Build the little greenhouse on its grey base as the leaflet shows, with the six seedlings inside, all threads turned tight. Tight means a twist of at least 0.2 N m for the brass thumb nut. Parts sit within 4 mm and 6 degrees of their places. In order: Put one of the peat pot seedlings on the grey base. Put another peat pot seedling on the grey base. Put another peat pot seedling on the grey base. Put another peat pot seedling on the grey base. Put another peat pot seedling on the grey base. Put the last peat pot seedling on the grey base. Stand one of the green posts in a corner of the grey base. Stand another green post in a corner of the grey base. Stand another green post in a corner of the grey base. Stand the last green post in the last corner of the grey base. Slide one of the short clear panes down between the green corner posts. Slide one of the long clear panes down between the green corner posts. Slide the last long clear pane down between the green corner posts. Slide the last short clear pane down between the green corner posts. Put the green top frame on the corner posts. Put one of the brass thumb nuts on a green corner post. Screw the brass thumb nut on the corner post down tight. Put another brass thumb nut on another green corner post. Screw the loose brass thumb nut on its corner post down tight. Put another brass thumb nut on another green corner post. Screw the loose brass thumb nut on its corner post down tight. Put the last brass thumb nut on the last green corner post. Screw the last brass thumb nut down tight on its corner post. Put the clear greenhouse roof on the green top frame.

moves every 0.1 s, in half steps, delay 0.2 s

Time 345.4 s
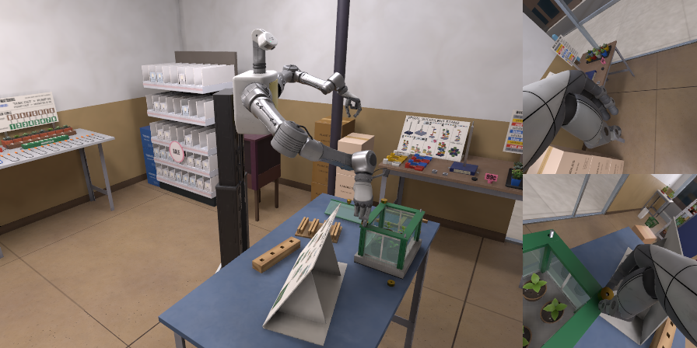C522 R597667544501600501455501410007t516534634i516568635m507547570r489546561e527587545 L638617779500600500400500501018t516466634i526432635m507432635r489456571e545561840

Rt502521493m500501499
Rt502521493
Rt502521493
Rt502521493
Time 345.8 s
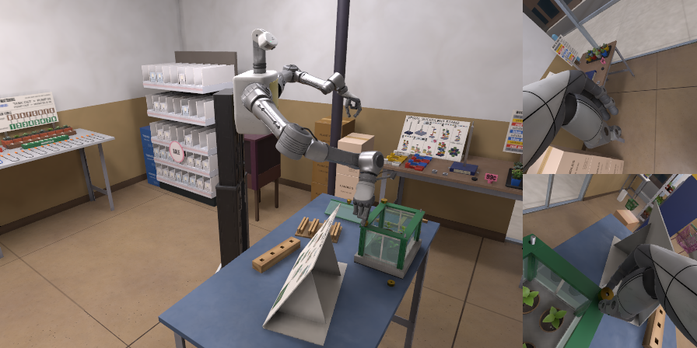C522 R597667544500600500452500412008t516534634i516568635m507548568r489547560e529588545 L637617779500600500400500501018t516466634i526432635m507432635r489456571e545561840

Rt502521493
R498498499t502521493
Rt502521493
Rt502521493
Rt502521493
Rt501516495i502486496
Rt501505499i501495499
Rt500499500i500501500
R497496496500498500500
R497494496500490500500i500501500e497488496
R496496498500468500500t500500499i500501500e487482491
R496498498500446500500t500498500i500503500
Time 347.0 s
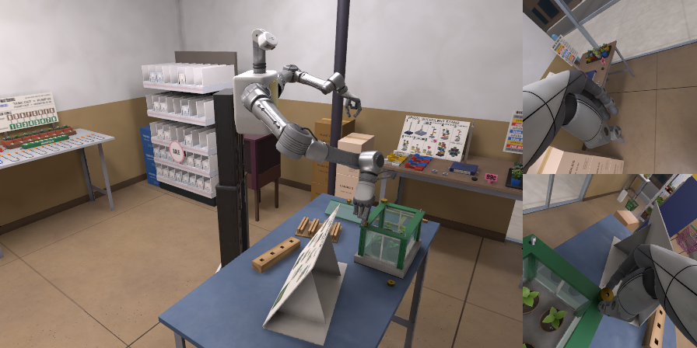C522 R597667544500600500453500412012t515531635i516570635m507548568r489547560e528586545 L637617779500600500400500501018t516466634i526432635m507432635r489456571e545561840

R496498500501430498500t499495499i500504500m500500502r500499503
R496498500501422498500m500499507r500499506
R496498500501422498500t500496499m499499509
R496500500501432498500t500499500m499499508r500499506e455466483
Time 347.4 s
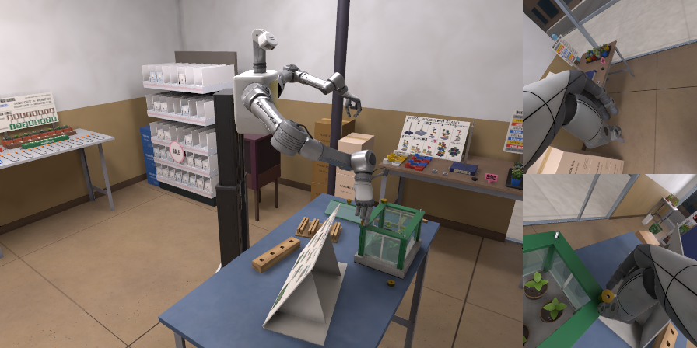C522 R598667543500600500501500400017t515527634i516574635m507548570r489546563e520581541 L637617779500600500400500501018t516466634i526432635m507432635r489456571e545561840

R496500500501458498500t500501500m499500505r500499505
Rr500498504
Rm500500502r500499503
Rm500500502
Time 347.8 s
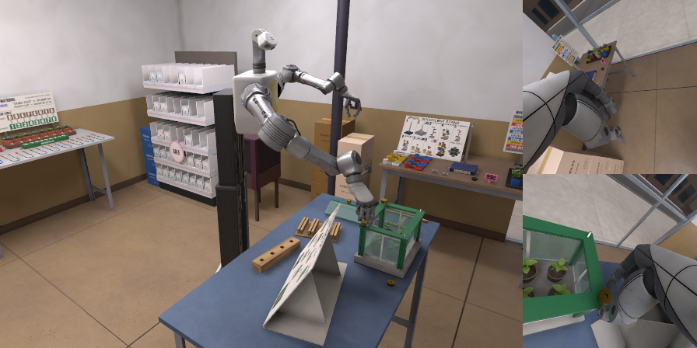C522 R597667543500600500533500406018t515526634i517575635m507547578r489544569e513577538 L637617779500600500400500501018t516466634i526432635m507432635r489456571e545561840

Ri500498500
R497500501500498500500t501503501i500495500
R497504501
Rt501504500i500495500
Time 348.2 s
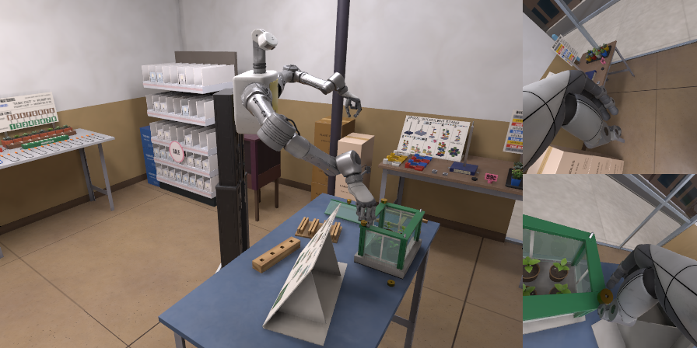C522 R597667543500600501533500406017t515527634i517574636m507546580r489544571e513577538 L637617779500600500400500501018t516466634i526432635m507432635r489456571e545561840

Rt501505500i500495500
Rt501505500i500495500
Rt500501500i500498500
R498498499500504500500t500507498i501491497m500500499r500500499
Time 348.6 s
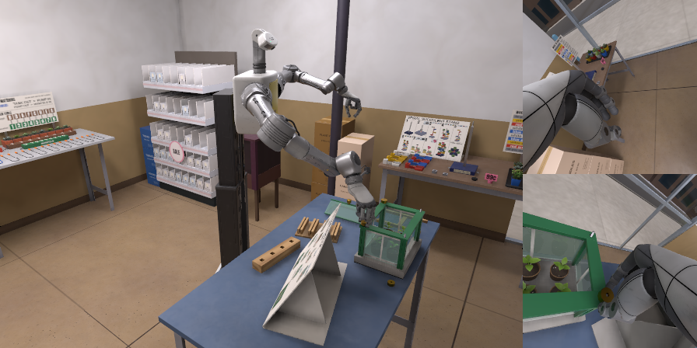C522 R597667544500600501534501406010t515531634i517569636m507547580r489544571e513577538 L637617779500600500400500501018t516466634i526432635m507432635r489456571e545561840

R498500499500512500500t501515495i502484494m500500497r500500497
R499500502500532500500t502521493i503480493m500500496
R499498502500554500500t502521493i503482493r500500497
R500498500500570500500t502521493m500500497r500500497
